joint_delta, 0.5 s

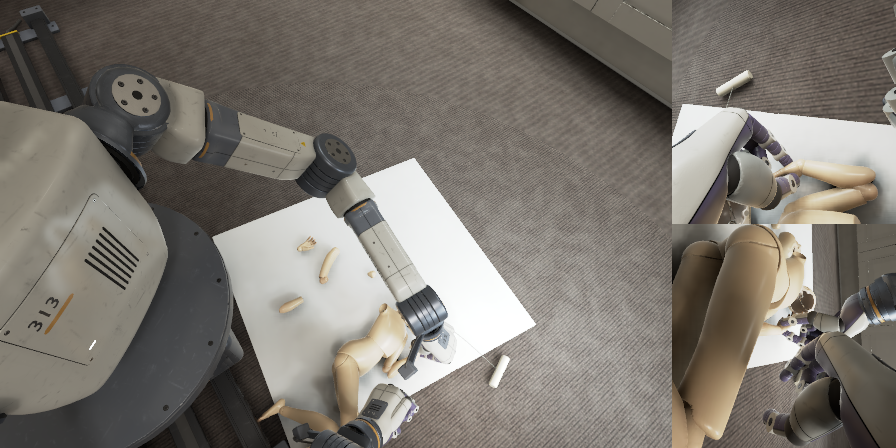R joints 57 31 -94 93 29 -28 -8, 561 -18 81, 57 -5 -82, 8 100 0, 21, tips 15 22 124, 15 73 126, 6 43 74, -10 40 66, -21 39 59. L joints 50 25 -72 73 41 -62 42, 593 123 36, -26 4 -96, -95 14 26, 0, tips 15 -35 124, 16 -58 126, 7 -43 71, -10 -41 62, -21 -40 56. Torso joints 22. Base. Camera 428 -81 908, -9 47 -88, 97 24 3

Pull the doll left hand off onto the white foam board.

R483464513486476477513500t500499500i500500500m500500501r500500499l500500500 L522479505438633577249499t501488496i502512496m500500495r500500496l500500497
